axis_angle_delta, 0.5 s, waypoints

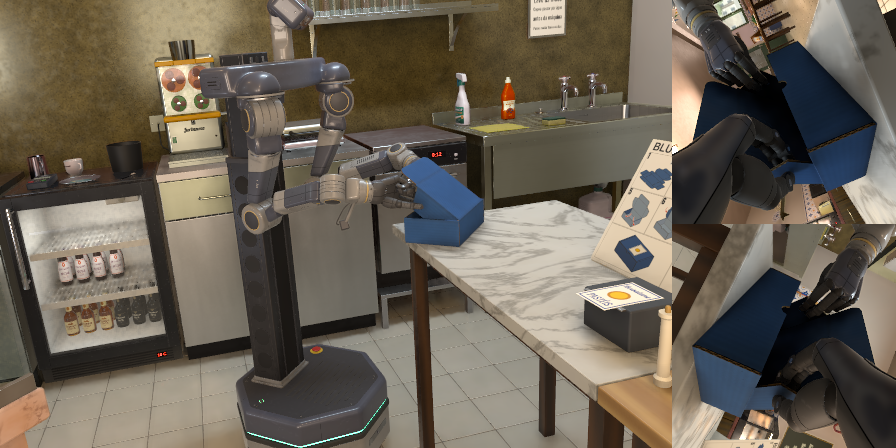R 477 -109 924, 96 3 -27, -2 100 4, 0, tips 15 40 123, 22 54 124, 6 55 123, -10 43 56, -22 42 51. L 480 104 925, 96 -3 -27, 2 100 -5, 3, tips 13 -40 122, 23 -57 123, 7 -58 123, -10 -43 56, -22 -41 51. Base. Camera 1030 -1554 1335, -47 84 -28, 88 47 -8

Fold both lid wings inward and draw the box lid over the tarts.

right position: 0.0 0.0 0.0; thumb: -0.1 0.8 -0.3; index: 0.0 -0.4 -0.1; middle: 0.0 -0.4 -0.1; ring: 0.0 0.0 0.0; little: 0.0 0.0 0.0
left position: -1.4 -0.1 0.2; rotation: 0.23 0.42 -0.88 0.3; gripper: 1.6; thumb: 0.2 0.9 0.1; index: 0.0 -0.7 0.1; middle: 0.0 -0.7 0.1; ring: 0.0 0.2 0.3; little: 0.0 0.1 0.3
base: 0.0 0.0 0.0
